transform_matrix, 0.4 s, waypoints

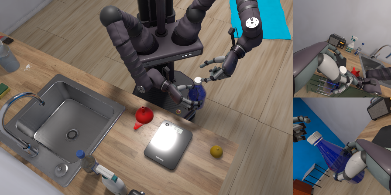R 585 26 136, 18 96 -20, 98 -19 1, 69, tips 15 2 140, 21 86 140, 4 87 141, -12 89 136, -28 86 121. L 583 32 300, -24 -81 -53, -95 31 -4, 40, tips 15 -3 140, 15 -81 141, 7 -36 80, -9 -32 70, -22 -31 62. Camera 1186 -291 1109, -56 6 -83, 23 97 -9
right matrix: 0.031 0.983 0.184 0.585 0.198 -0.186 0.962 0.026 0.980 0.007 -0.200 0.136; gripper: 0.069; thumb: 0.015 0.002 0.140; index: 0.021 0.086 0.140; middle: 0.004 0.087 0.141; ring: -0.012 0.089 0.136; little: -0.028 0.086 0.121
left matrix: -0.193 -0.952 -0.239 0.583 -0.497 0.305 -0.812 0.032 0.846 -0.038 -0.532 0.300; gripper: 0.040; thumb: 0.015 -0.003 0.140; index: 0.015 -0.081 0.141; middle: 0.007 -0.036 0.080; ring: -0.009 -0.032 0.070; little: -0.022 -0.031 0.062

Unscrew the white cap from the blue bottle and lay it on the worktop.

right matrix: -0.016 0.999 -0.040 0.583 0.192 0.042 0.981 0.027 0.981 0.008 -0.192 0.138; gripper: 0.055; thumb: 0.013 0.046 0.132; index: 0.020 0.058 0.135; middle: 0.004 0.073 0.137; ring: -0.012 0.081 0.136; little: -0.028 0.082 0.122
left matrix: -0.691 -0.627 -0.360 0.584 -0.523 0.778 -0.349 0.031 0.498 -0.052 -0.865 0.311; gripper: 0.039; index: 0.015 -0.081 0.140; middle: 0.006 -0.036 0.081
